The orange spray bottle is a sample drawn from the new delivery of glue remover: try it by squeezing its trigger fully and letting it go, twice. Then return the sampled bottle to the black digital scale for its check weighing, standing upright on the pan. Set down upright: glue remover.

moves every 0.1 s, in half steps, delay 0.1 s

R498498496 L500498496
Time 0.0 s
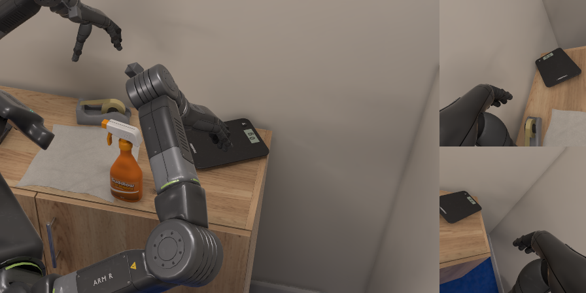C540 R497715506500600500583500556096t515488623i521606624m504606625r487607622l472604602e496694420 L434723607500600500417500444096t515512623i521394624m504394625r487393622l472396602e352723594

R497510506503494506500t500506501i500494501m500494500r500494500l500496502
R494528521506484519500t500511501i500489501m500488500r500488500l500491504
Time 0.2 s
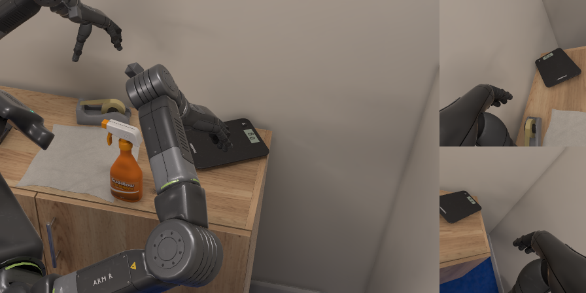C540 R497716506498600500582501558096t515490624i521604625m504605625r487605622l472603603e496695420 L434723607500600500417500444096t515512623i521394624m504394625r487393622l472396602e353723594

R492550535511474531500t500511501i500488501m500488500r500488500
R489566547518468540500t500505500i500495500m500495500r500495500l500496502
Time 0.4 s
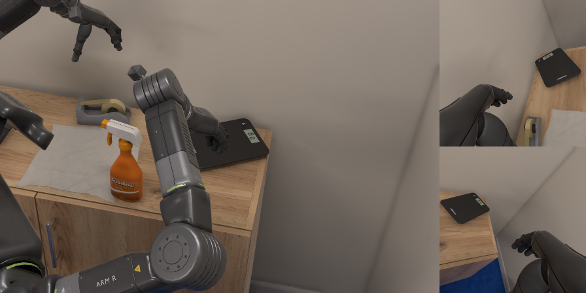C540 R496721511487599503576508565082t515498624i521594626m504595625r488595622l472596606e499700421 L434724607500600500417500444096t515512623i521394624m504394625r487393622l472396602e353723594

R484576555521466546500t500505500i500496500m500495500r500495500l501496502 L500496498
R482582556525466549500t500506501i500498500m500498500
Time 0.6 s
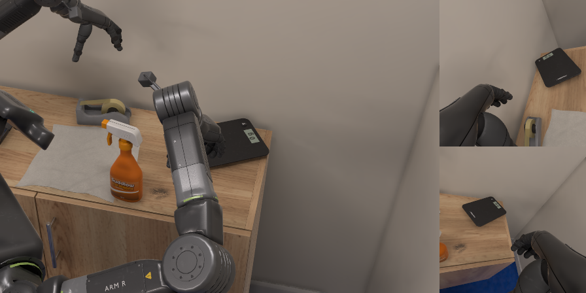C540 R494729517470595507565515575077t515500624i521592626m504593625r488593622l472595607e504709422 L435724607500600500417500444096t515512623i521394624m504394625r487393622l472396602e353723594

R480584556529468549500t500518501i500492501m500495500
R478588556531470549500t500504500i500499500m500499500e531608513
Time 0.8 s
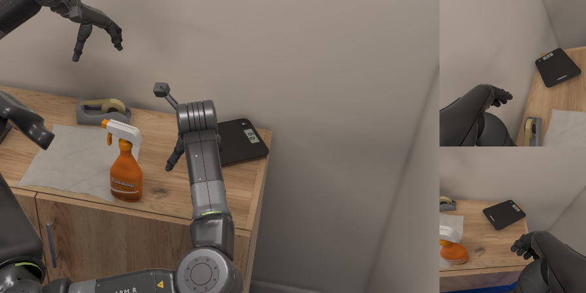C540 R491738523453587511552518583068t515508625i521589626m504591625r488591622l473593608e508720423 L435723607500600500417500444096t515512623i521394624m504394625r487393622l472396602e353723594

R476590558533476550500t500510499i500495500m500496500e523612514
R474594558535482550500t500491499i500503499m500501500
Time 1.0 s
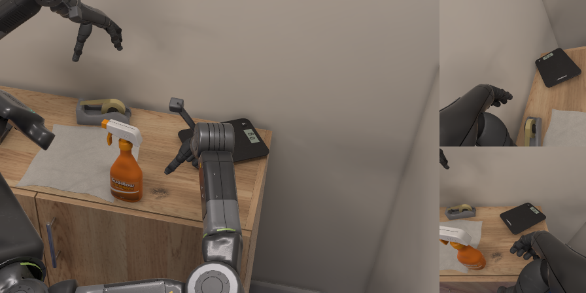C540 R488747530437576515541516590062t515512625i521588626m504590625r488591622l473592608e511731425 L435723607500600500417500444096t515512623i521394624m504394625r487393622l472396602e353723594

R472598557539486550500m500501500
R470600555541492550500
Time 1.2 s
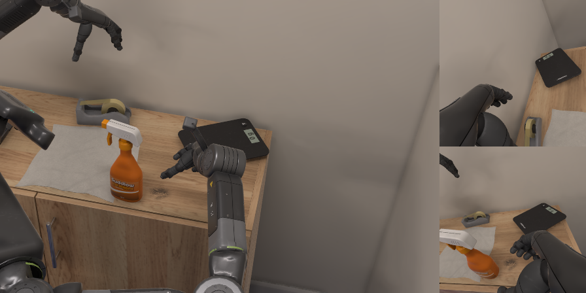C540 R484756536423561520533511594068t515506625i521589625m504590625r488591622l473592608e511745427 L434723607500600500417500444096t515512623i521394624m504394625r487393622l472396602e352723594

R471588547536500544500
R476566534527504533500t500499500
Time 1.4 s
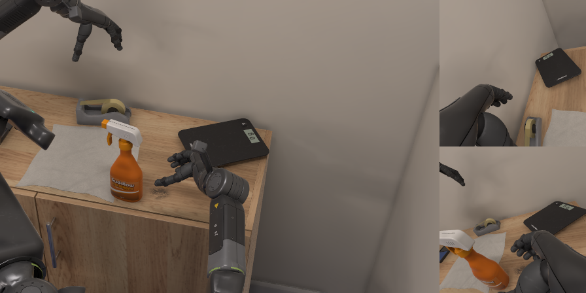C540 R481766542414544526531504595072t515504624i521590625m504590625r488591622l473592608e509760429 L435724607500600500417500444096t515512623i521394624m504394625r487393622l472396602e352723594

R486536519516504518500
hold
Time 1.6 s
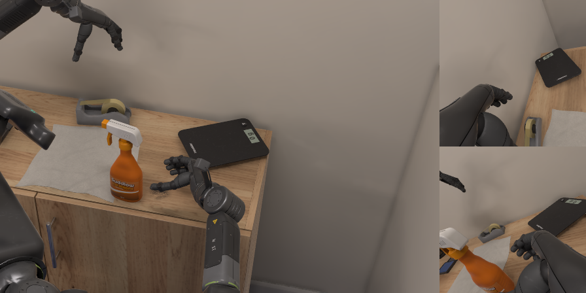C540 R479770545411535530532500595072t515503624i521590625m504590625r488591622l473592608e507768430 L435723607500600500417500444096t515512623i521394624m504394625r487393622l472396602e352723594

R498500498502500502500
hold
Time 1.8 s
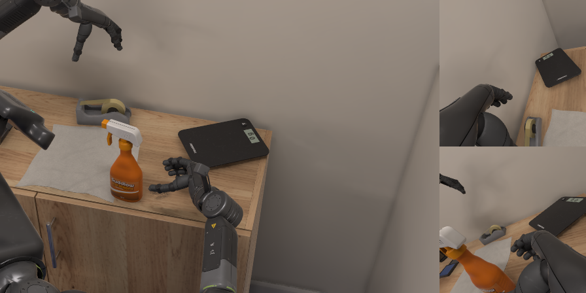C540 R479770545411534530532500595072t515503624i521590625m504590625r488591622l473592608e507768430 L434723607500600500417500444096t515512623i521394624m504394625r487393622l472396602e352723594

hold
R481504504
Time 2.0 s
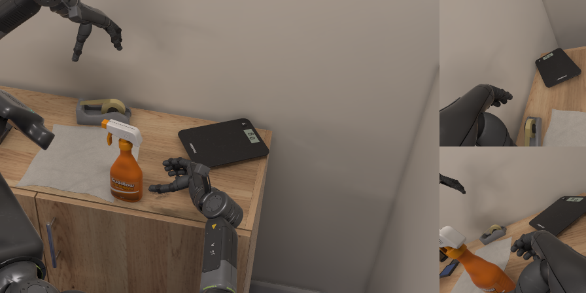C540 R479770545411534530532500595072t515503624i521590625m504590625r488591622l473592608e507769430 L434723607500600500417500444096t515512623i521394624m504394625r487393622l472396602e352723594

R457512512e499498510
R438518518
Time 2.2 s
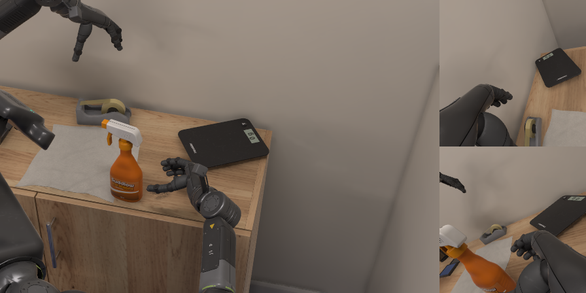C540 R475772546411534530532500595072t515503624i521590625m504590625r488591622l473592608e507769431 L435723607500600500417500444096t515512623i521394624m504394625r487393622l472396602e352723594

R433520521500502500500
R436520519
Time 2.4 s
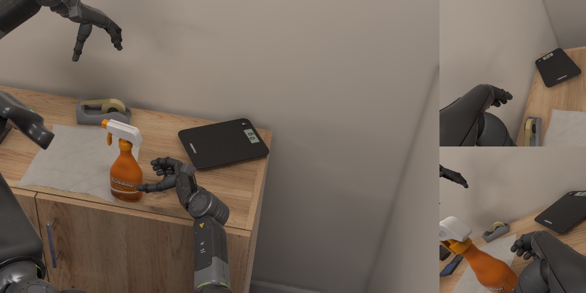C540 R470773548411534530532500595072t515503624i521590625m504590625r488591622l473592608e507768432 L434723607500600500417500444096t515512623i521394624m504394625r487393622l472396602e352723594

R446516515
R459512510
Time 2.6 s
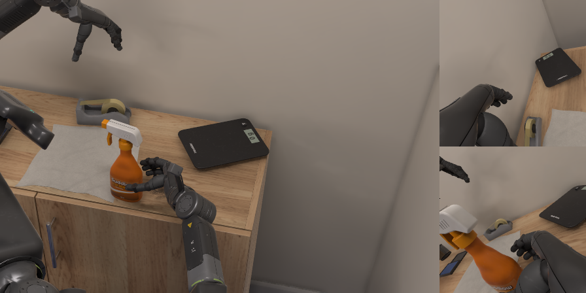C540 R462776551411534531533500594072t515503624i521590625m504590625r488591622l473592608e506769435 L434723607500600500417500444096t515512623i521394624m504394625r487393622l472396602e352723594

R471508507
R484502502
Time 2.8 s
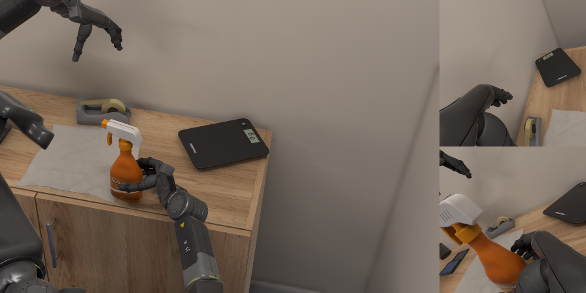C540 R459777552411534531533500594072t515503624i521590625m504590625r488591622l473592608e506769436 L434723607500600500417500444096t515512623i521394624m504394625r487393622l472396602e352723594

hold
R498498498
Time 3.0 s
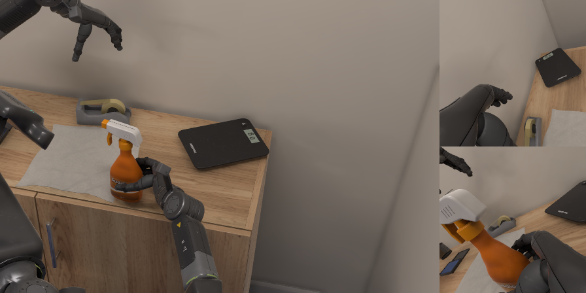C540 R458777552411534531533500594072t515503624i521590625m504590625r488591622l473592608e506769437 L434723607500600500417500444096t515512623i521394624m504394625r487393622l472396602e352723594

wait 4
R500496496
hold
R500496496
hold
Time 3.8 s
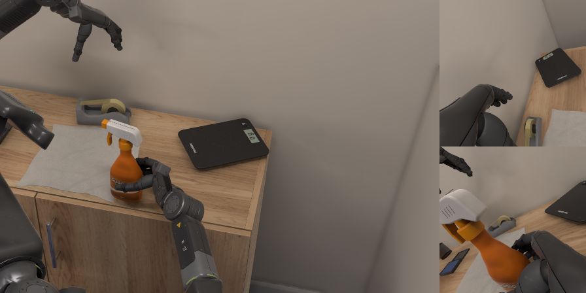C540 R458777552411534531533500594072t515503624i521590625m504590625r488591622l473592608e506769436 L434723607500600500417500444096t515512623i521394624m504394625r487393622l472396602e352723594

hold
Rt500503500i500496500m500497500r500497500l500493501
Rt500505500i500494500m500495500r500495500l500491501
Ri500494500m500495500r500495500l500493501
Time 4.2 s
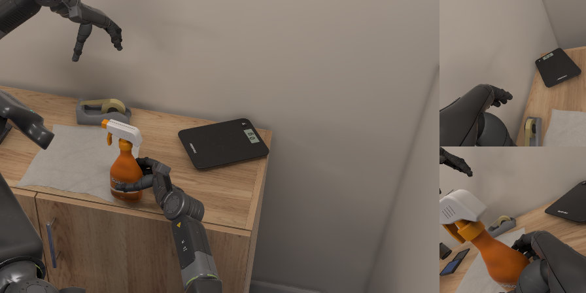C540 R458777552411534531533500594069t515505624i521588625m504589625r488589622l473588609e506769436 L434723607500600500417500444096t515512623i521394624m504394625r487393622l472396602e352723594

Rt500504500i500495500m500495500r500495500l500494500
Rt500504500i500495500m500495500r500495500l500494500
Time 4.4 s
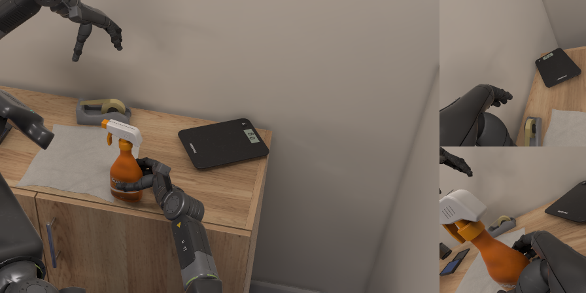C540 R458777552411534531533500594063t515507624i521585625m504586625r488586622l473584609e506769436 L434723607500600500417500444096t515512623i521394624m504394625r487393622l472396602e352723594

Rt500504500i500495500m500495500r500495500
Rt500504500i500495500m500495500r500495500l500495500
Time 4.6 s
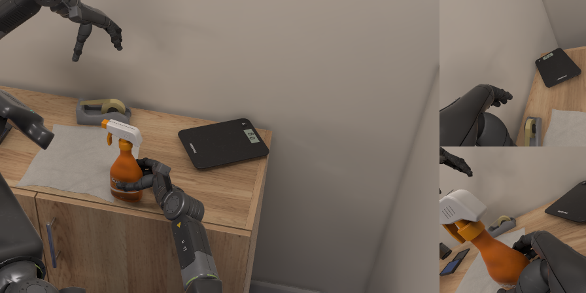C540 R458777552411534531533500594057t515510624i521581625m504582625r488582622l473579609e506769436 L434723607500600500417500444096t515512623i521394624m504394625r487393622l472396602e352723594

Rt500504500i500500501m500495500r500495500l500495500
Rt500504500i500501500m500501500r500495500l500495500
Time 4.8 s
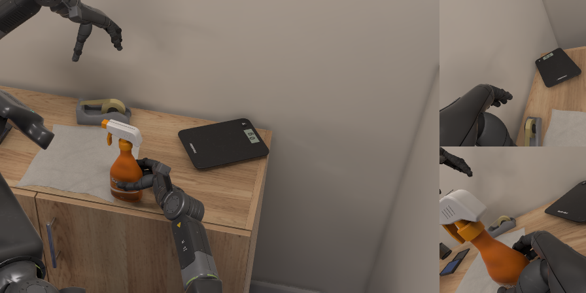C540 R458777552411534531533500594052t515512624i521579625m504579625r488579622l473576609e506769436 L434723607500600500417500444096t515512623i521394624m504394625r487393622l472396602e352723594

Rt500505500m500502500r500499500l500495500
Rt500505500r500501500l500495500
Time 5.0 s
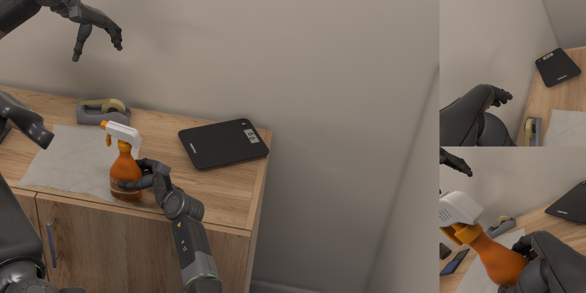C540 R458777552411534531533500594051t515514624i521580626m504580625r488578622l473573609e506769436 L434723607500600500417500444096t515512623i521394624m504394625r487393622l472396602e352723594

Rt500507499i500495499m500496499r500499500l500503500
Rt501520497i500488499m500492499r500497499
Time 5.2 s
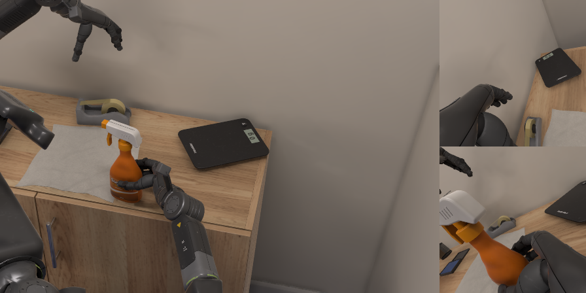C540 R458777552411534531533500594050t516516625i521580625m504580625r487578622l472572609e506769436 L434723607500600500417500444096t515512623i521394624m504394625r487393622l472396602e352723594

Rt502531492i499483498m500490498r500495499
Rt502533490i499483497
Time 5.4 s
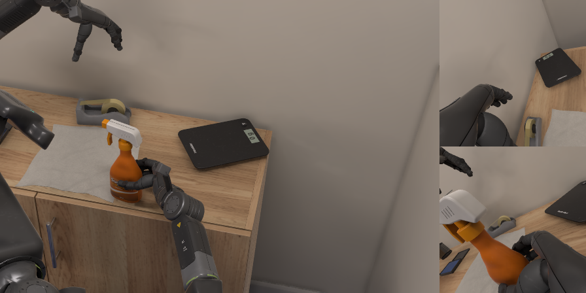C540 R458777552411534531533500594046t515517624i521578625m504578625r487578622l472575609e506769436 L434723607500600500417500444096t515512623i521394624m504394625r487393622l472396602e352723594

Rt503534489i499481496m500488497l500498500
Rt502533490i500480496r501495499
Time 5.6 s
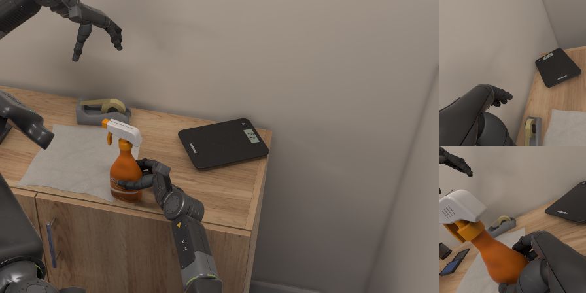C540 R458777552411534531533500594045t516519624i521578625m504578625r487578621l472575609e506769436 L434723607500600500417500444096t515512623i521394624m504394625r487393622l472396602e352723594

hold
Rl500498500
hold
Li499500500m500508500r500502501
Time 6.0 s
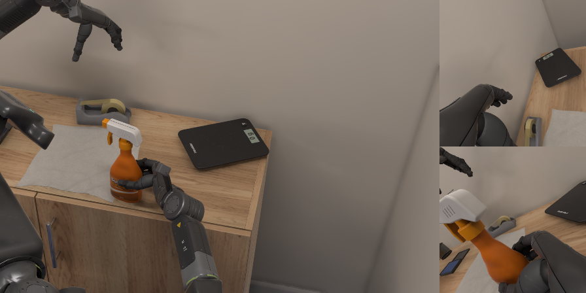C540 R458777552411534531533500594044t516519624i521578625m504578625r488578621l472573609e506769436 L434723607500600500417500444096t515512623i521394624m504394625r487393622l472396602e352723594

Li497500500m500530494r500525500l501510505
Li495500500m501552474r501555484l504540505
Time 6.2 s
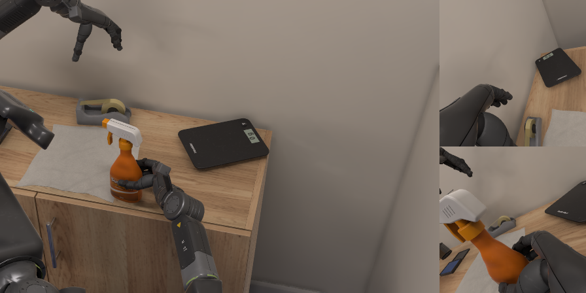C540 R458777552411534531533500594044t516519624i521578625m504578625r488578621l472573609e506769436 L434723607500600500417500444096t515512623i520394624m504407624r487402623l472398604e352723594

Lm502549454r502558458l507562483
Li497500500m502528459r502535448l506550456
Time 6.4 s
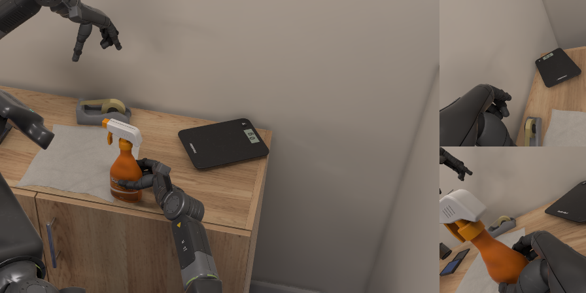C540 R458777552411534531533500594044t516519624i521578625m504578625r488578621l472573609e506769436 L434723607500600500417500444075t515512623i517396624m505448598r489449603l476440605e352723594

Lm501508477r501511464l503521457
Ll500501478
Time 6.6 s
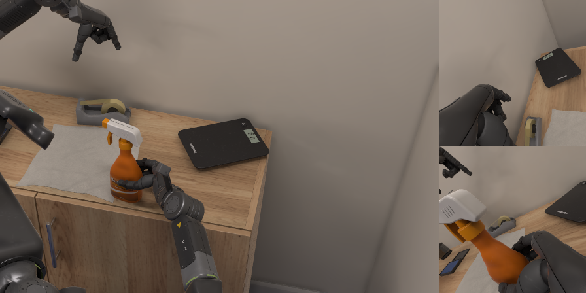C540 R458777552411534531533500594044t516519624i521578625m504578625r488578621l472573609e506769436 L434723607500600500417500444072t515512623i515395624m506456576r490460570l479463568e352723594

Lr500500496l500499495
R498492498 L500498496500498498500t500497501i500507502l500499496
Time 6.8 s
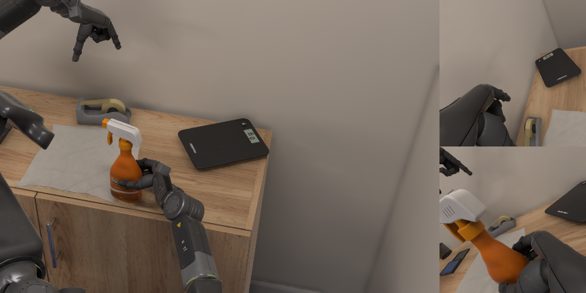C540 R458777552411534531533500594044t516519624i521578625m504578625r488578621l472573609e506769436 L434723607500600500417500444072t515512623i515395624m506456575r490460567l478461563e352723594

R500478498 L504498496499490494500t500492501i500509501
R502458502500502500500 L511496495499482488500t500489501i500508501
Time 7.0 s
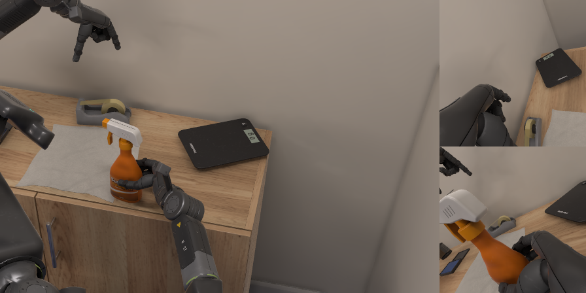C540 R458776552411534531533500594044t515518624i521578625m503578625r488578621l472573609e506768437 L435724607502600499419501441065t515509624i515402626m506456575r490460566l478461560e352723594

R511432511502508500500 L517496492498474482500t500494500i500505500
R518422518500516500500e517426512 L521496490496468479500t500496500
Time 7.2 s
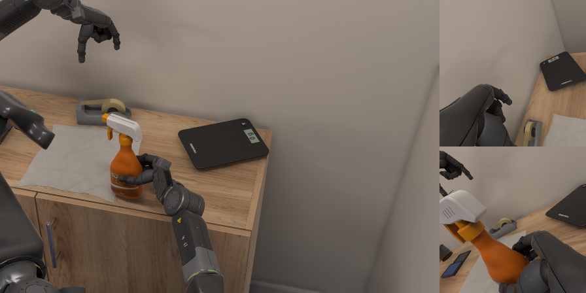C540 R459770553412534533535500594044t515518624i521578625m503578625r488577621l472573609e508763437 L437723606508600499425506434056t515502624i515405625m506456575r490460566l478461560e352724594

R524430525500522498500e515408512 L523498492497466476500t500496501i500505501m500500499r500500499
R525448529500526498500 L523498492497466474500t500490501i500511501m500500497r500500497l501500498
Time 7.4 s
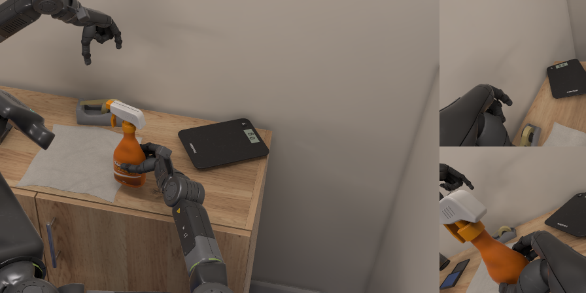C540 R461763556415535539542500591044t515518624i521578625m503578625r488577621l472573609e509754438 L440723606517599499435511425054t515500625i515407626m506456574r490460566l478461560e352724594

R523462529500524500500 L521498490495466473500t500499500i500499500m500501500r501500500l501500500
R522470524500520500500 L523498490495466473500m500500501r500500501
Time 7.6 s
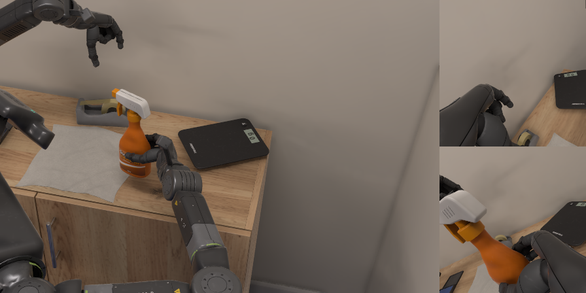C540 R464759560419535547550500587044t515518624i521578625m503578625r488577621l472573609e510744440 L443723605527596500446515417046t515495625i515413626m506456573r490460565l479461559e351725594

R520478520502518500500e497446514 L523498490495468471500i500494499
R518482518502516500500e497472514 L523498490495470471500
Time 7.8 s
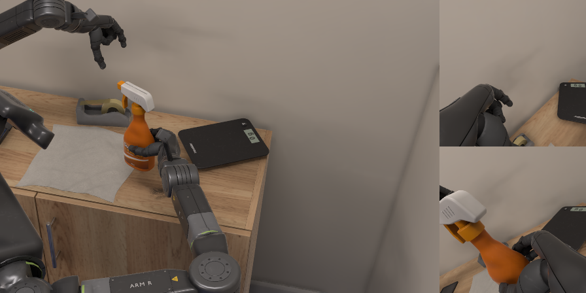C540 R466757563422535552556500583044t515518624i521578625m503578625r488577621l472573609e509738441 L446723605536593502458519411052t515499625i515407626m506456574r490460566l479461560e352725595

R520484524500518502500e496504518 L521498490495472471500
R527480533500522500500e495530526 L521498490493472469500
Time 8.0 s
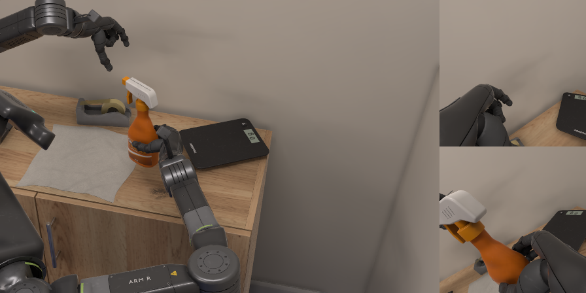C540 R468757565424535555559500581044t515518624i521577625m503578625r488577621l472573609e509737442 L448723605543590504467520408053t515499625i515407625m506456574r490460566l479461560e352726595

R535480546500528500500e492546535 L523500488494472465500
R544482557500534500500e487550549 L525502489492472461500
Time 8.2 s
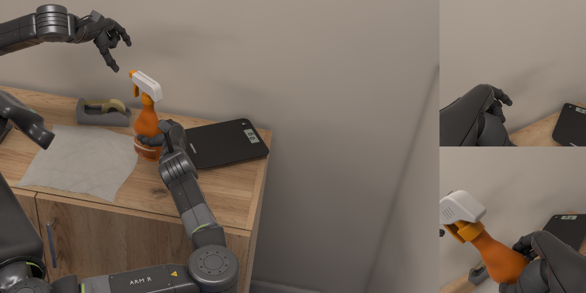C540 R472755571431535563568500574044t515518624i521577625m503578625r488577621l472573609e508742446 L451723604555583508482521404053t515499625i515407625m506456574r490460566l479461560e353727595

R552482564500538500500e480542558 L528500487492472459500
R552486564500538500500e476530562 L530500485490474459500
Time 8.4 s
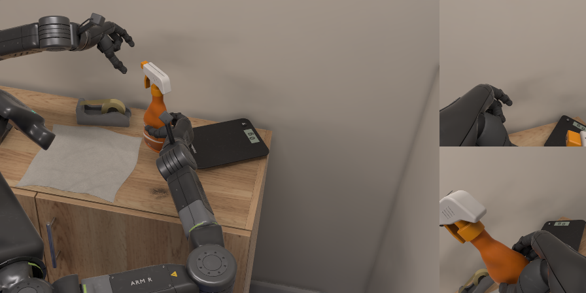C540 R478753578440536572577500564044t515518624i521577625m503578625r488577621l472573609e507746452 L455723603566574512495520402053t515499625i515407625m506456574r490460566l479461560e354728595

R552488566502538500500e469522567 L540496482488478457500
R550492565502538500500e465516571 L552494483486480456500
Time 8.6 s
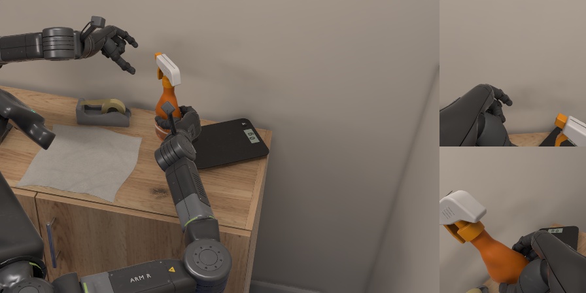C540 R484752586451535579585500553044t515518624i521577625m503578625r488577621l472573609e504749458 L459723602576563515506516401053t515499625i515407625m506456574r490460566l479461560e357728596

R551494568500538500500 L568494487487478454500
R548496563500536500500 L575496494486478456500e574502502
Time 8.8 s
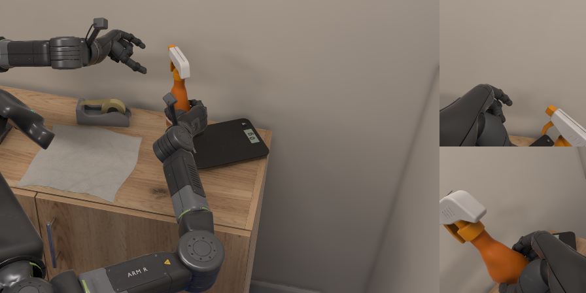C540 R490752593462535585591500541044t515518624i521577625m503578625r488577621l472573609e499750466 L466722601584551519516509402053t515499625i515407625m506456574r490460566l479461560e364729596

R537494550500528500500r500496500l501498500 L567500497490484465500
R525494533500520498500 L546500499495488475500
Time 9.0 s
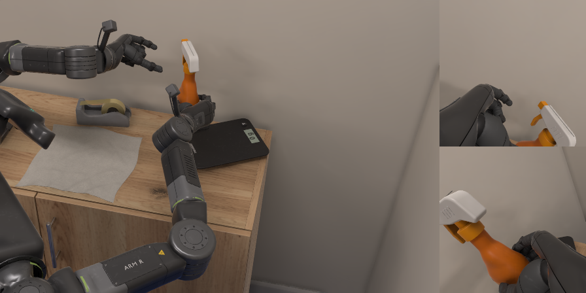C540 R495752600471535589595501531044t515518624i521577625m503578625r488578621l472573609e495749472 L474722601589540522523502403053t515499625i515407625m506456574r490460566l479461560e371729596

R510494515 L523500496
hold
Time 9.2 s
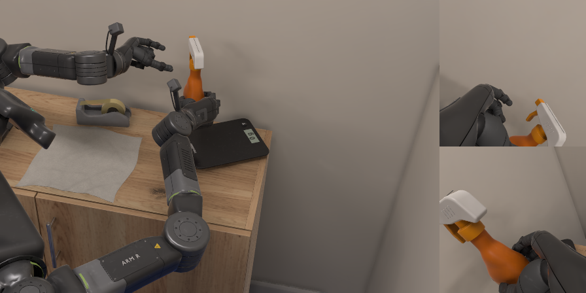C540 R497752602475536590596500527044t515518624i521577625m503578625r487577622l472573609e493749475 L477722601590536524526500403053t515499625i515407625m506456574r490460566l479461560e374729596

hold
hold
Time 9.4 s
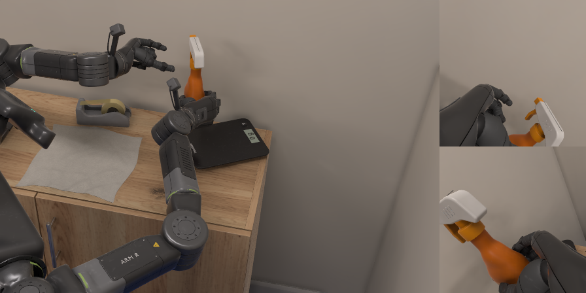C540 R497752602475536590596500527044t515518624i521577625m503578625r487577622l472573609e493749475 L477722601590536524526500403053t515499625i515407625m506456574r490460566l479461560e374729596

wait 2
L498494496
hold
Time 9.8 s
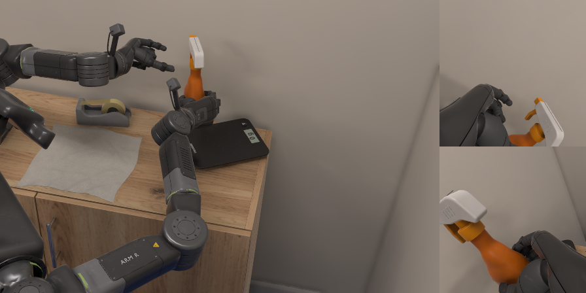C540 R497752602475536590596500527044t515518624i521577625m503578625r487577622l472573609e493749475 L477722601590536524526500403053t515499625i515407625m506456574r490460566l479461560e374729596

hold
hold
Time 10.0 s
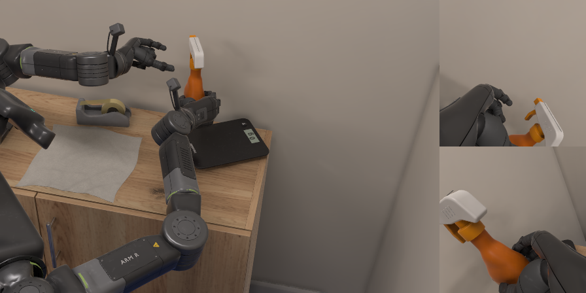C540 R497752602475536590596500527044t515518624i521577625m503578625r487577622l472573609e493749475 L477722601590536524526500403053t515499625i515407625m506456574r490460566l479461560e374729596

L524506502500502500500
L547514509498504500500
